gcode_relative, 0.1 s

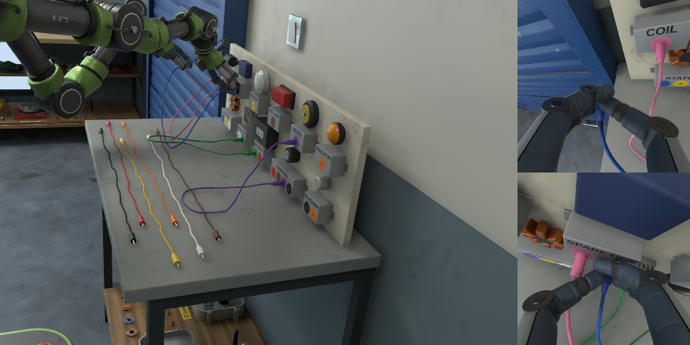R 732 305 175, 63 -8 -78, 30 -89 33, 0, tips 0 -6 139, 12 -2 143, -12 16 147. L 636 496 203, 74 36 -57, 13 -91 -40, 0, tips 0 3 141, 12 2 144, -12 -14 148. Base. Camera 229 -1190 580, 35 85 -39, 93 -34 9

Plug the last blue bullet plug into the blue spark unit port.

T1 G91 G1 X0.0 Y0.0 Z0.0 A0.0 B0.0 C0.0 S19.0
T1 M100 (thumb) 0.0 -3.4 1.6
T1 M100 (index) 0.0 7.3 1.6
T1 M100 (middle) 0.0 1.5 0.0
